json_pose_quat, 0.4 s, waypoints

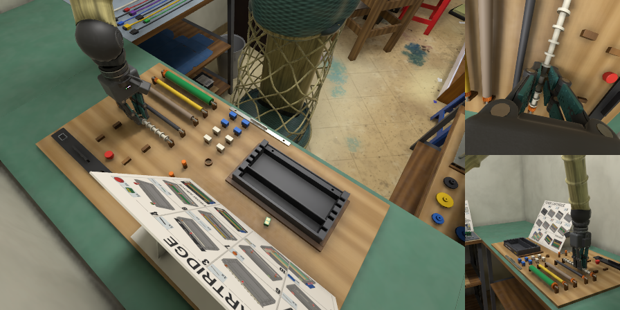R 725 -181 53, 0 1 -100, 99 -15 0, 16. Camera 986 290 585, -45 -26 -85, -51 86 1
{"arm": {"position": [0.725, -0.181, 0.053], "rotation": [0.002, -0.757, -0.653, -0.002], "gripper": 0.016}}

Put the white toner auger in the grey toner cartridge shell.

{"arm": {"position": [0.725, -0.179, 0.067], "gripper": 0.009}}
